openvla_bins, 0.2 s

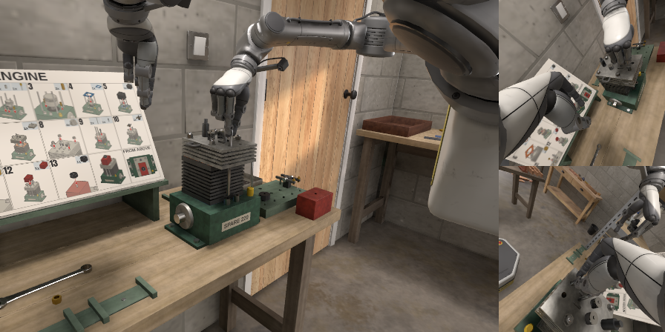R -45 -83 755, -10 97 23, -47 15 -87, 0, tips 17 39 134, 18 58 136, 7 48 68, -11 46 60. L -190 -123 600, -6 95 29, 19 30 -93, 14, tips 15 -31 134, 16 -74 136, 7 -47 80, -11 -43 71. Base. Camera 422, 6 -95 -29

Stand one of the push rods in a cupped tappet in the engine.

128 129 128 128 128 128 0 128 128 128 128 128 128 128 128 128 128 128 128 128 128 128 128 128 128 34 128 128 128 128 128 128 128 128 128 128 128 128 128 128 128
